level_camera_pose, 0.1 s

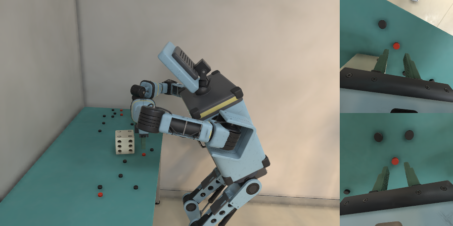R -171 732 1571, -1 100 0, -8 0 -100, 36. L -108 720 1258, 1 100 0, 15 0 -99, 36. Base. Camera 786, 2 39 92, 100 -5 0
R457683643499600500492500400036 L473680565501600500515500401036 B500500500

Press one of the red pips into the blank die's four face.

R457685643499600500489500401036 L473686565501600500515500401036
